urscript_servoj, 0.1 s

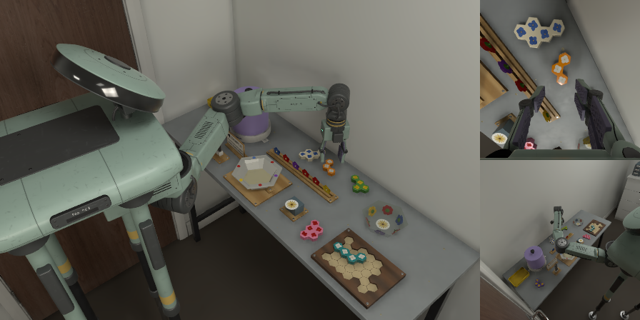R joints -40 97 82 83 -96 -99 72, 803 -14 87, 0 -1 -100, 90 -43 0, 53. Torso joints 608. Base. Camera -10 -869 1131, 34 65 -67, 86 -50 -5
servoj([-0.7036, 1.6919, 1.4320, 1.4399, -1.6801, -1.7204, 1.2645])
rq_move(142)
set_torso([0.608])
set_base([0.000, 0.000, 0.0000])

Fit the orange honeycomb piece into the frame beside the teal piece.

servoj([-0.7159, 1.6681, 1.4436, 1.4008, -1.6402, -1.7102, 1.4097])
set_base([0.000, 0.000, -0.0002])
